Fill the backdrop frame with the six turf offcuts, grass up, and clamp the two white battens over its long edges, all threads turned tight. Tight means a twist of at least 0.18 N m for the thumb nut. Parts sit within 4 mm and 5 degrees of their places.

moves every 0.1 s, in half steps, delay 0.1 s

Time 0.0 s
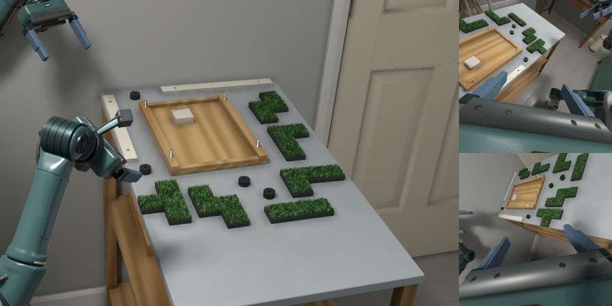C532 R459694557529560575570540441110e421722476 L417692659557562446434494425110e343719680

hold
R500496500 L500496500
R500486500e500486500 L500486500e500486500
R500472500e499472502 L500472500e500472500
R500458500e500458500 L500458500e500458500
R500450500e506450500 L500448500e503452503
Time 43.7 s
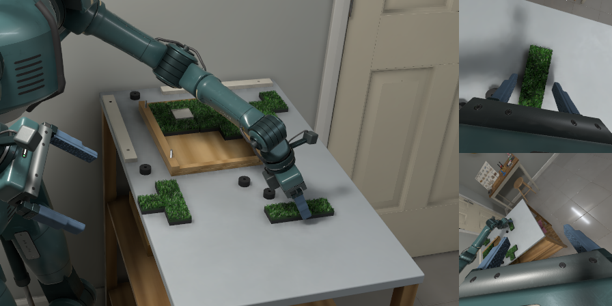C532 R458661477577560524498540408110e372689456 L556745596543589514531500405072e481688643

hold
L500500500
hold
hold
L500500500500500500466
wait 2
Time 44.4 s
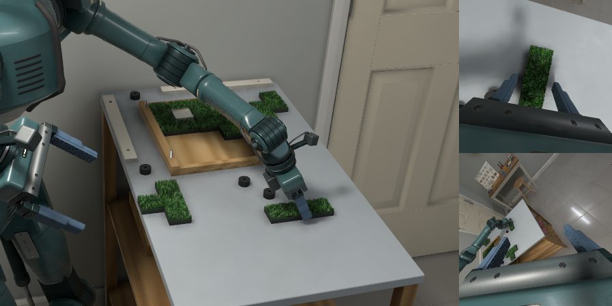C532 R458661477577560524498540408110e372689456 L556746597543589514531500405066e481688643

hold
hold
hold
L500492500
L500474500
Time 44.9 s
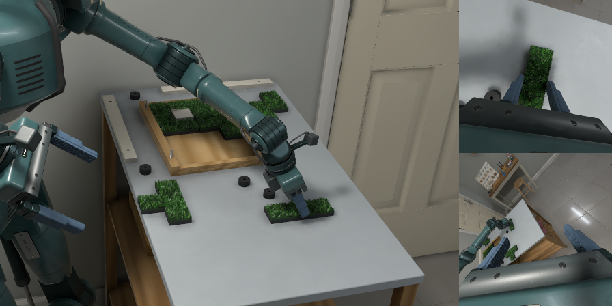C532 R458661477577560524498540408110e372689456 L556746597543589514531500405048e481688643

L499450502
L495428506
L483428523
L465442544
L442470569500498503500
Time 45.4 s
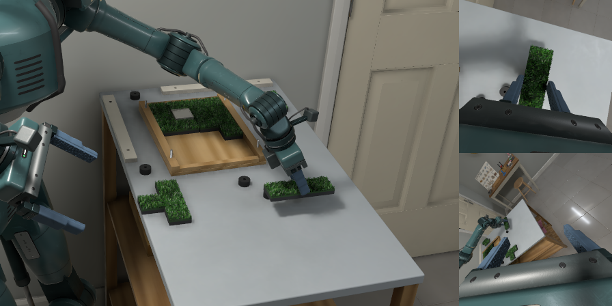C532 R458661477577560524498540408110e372689456 L554731600543589514531500405048e482684649

L425492589
L418504601500498500500
L412508604500498500500
L411508605
L412510604500498503500
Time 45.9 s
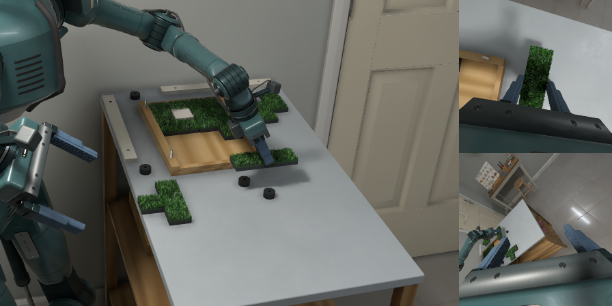C532 R458661477577560524498540408110e372689456 L533729624543589514532499405048e469681675

L419510596
L426508587502498501500
L442504569
L463502544500498500500
L479502524
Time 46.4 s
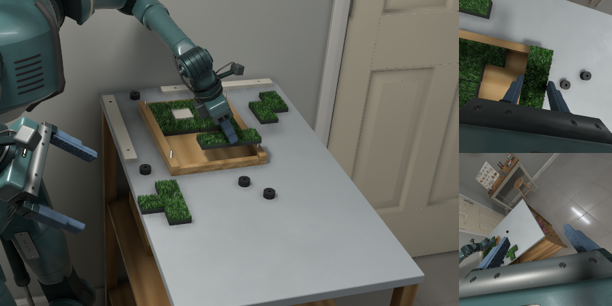C532 R458661477577560524498540408110e372689456 L515731646542589515534500406048e450668697

L491502511
hold
hold
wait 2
L501504498
L501510498
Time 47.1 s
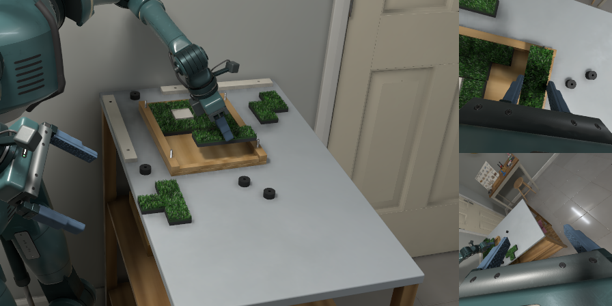C532 R458661477577560524498540408110e372689456 L513732648542590515534500406048e447665699

L500518497
L498524499
L498526499
L498528499
L500528500
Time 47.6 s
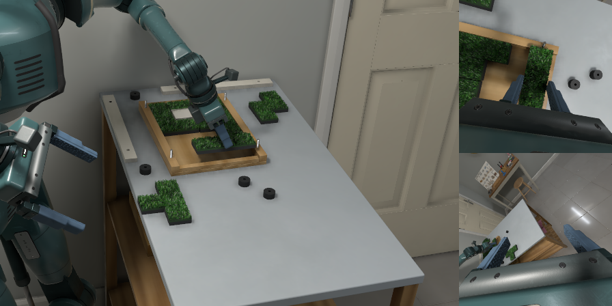C532 R458661477577560524498540408110e372689456 L513737648542590515534500406048e447667698

L501526498
L505524497
L507520495
L505514497
L504508498
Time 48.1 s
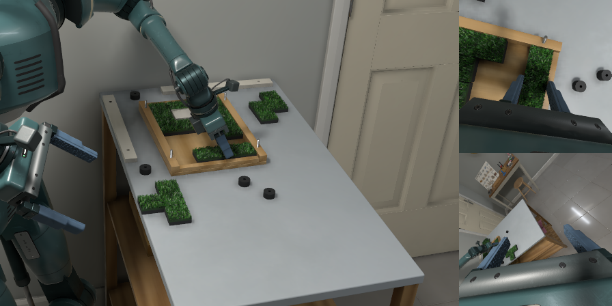C532 R458661477577560524498540408110e372689456 L514743647542590515534500406048e448671696

L503504500
L501502498500500500510
L501502498500500500508
hold
hold
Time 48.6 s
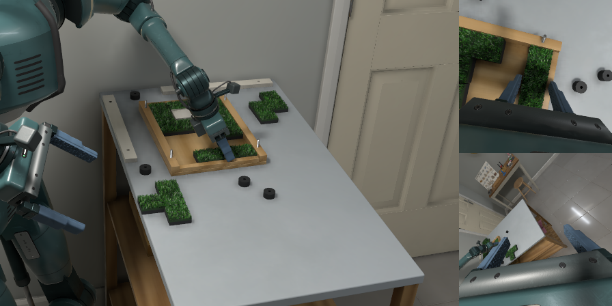C532 R458661477577560524498540408110e372689456 L515744647542589515534500406056e448672696

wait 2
L500484500
L500466503500498500500
L503446505500494500500
L508434512500488500516
L520442532500472500500
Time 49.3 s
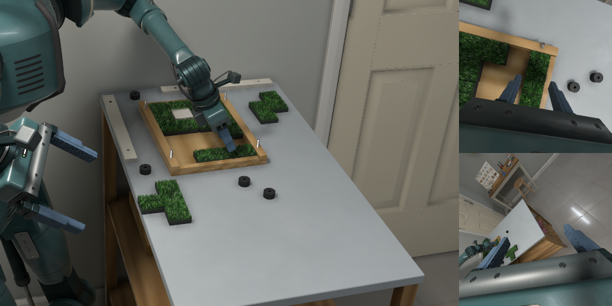C532 R458661477577560524498540408110e372689456 L515736647542589516537500407056e448670697

L530462554500454500500e511488499
L542486580499434502500e520502488
L552502596500420503500e528518479
L554512603500412503500
L556512605500410500500
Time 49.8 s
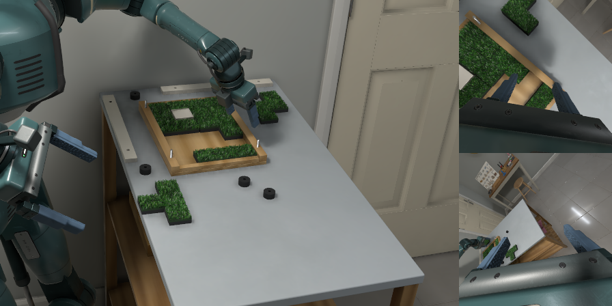C532 R458661477577560524498540408110e372689456 L525730666526590534579500439072e452668695

L554512603501412498500
L552512599501416498500
L549510588500424500500
L540508576500436500500
L530506557501452498500
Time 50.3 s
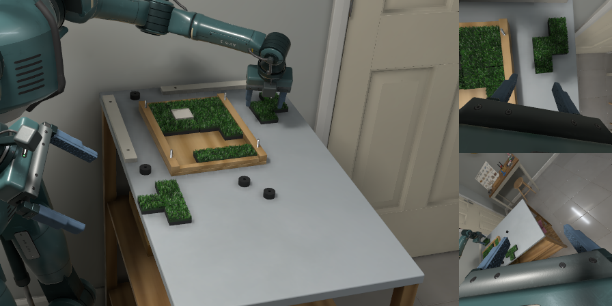C532 R458661477577560524498540408110e371689456 L538733691495591541599501510072e465675683

L520504538501468498500
L512502520501484498500
L505502510
hold
hold
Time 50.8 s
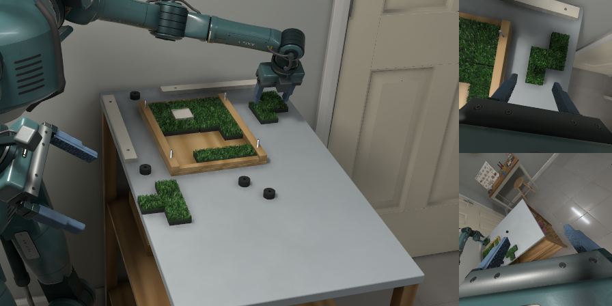C532 R458661477577560524498540408110e372689456 L542734698487591539595500531072e474674674

hold
L500510506500498500500
L499522510
L497536516500496500500
L497544519500496500500
L497542519
